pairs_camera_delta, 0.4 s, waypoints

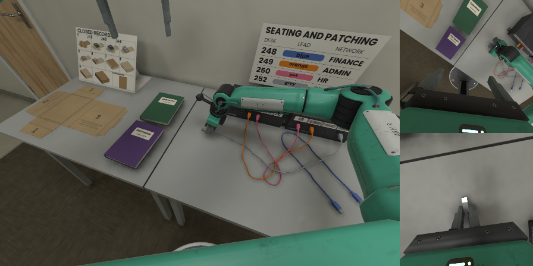R 39 -15 772, -25 58 78, 32 -71 63, 13. L -134 -234 380, 0 66 75, 99 -9 8, 110. Base. Camera 582, 0 -66 -75

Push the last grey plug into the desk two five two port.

R: position x=+16 y=-32 z=-43 rotation rx=+0.0 ry=-10.4 rz=-11.6 grip=-13 | L: position x=+0 y=+0 z=+0 rotation rx=+0.1 ry=+0.0 rz=+0.0 | base forward=+0 left=+0 turn_left=+0.0
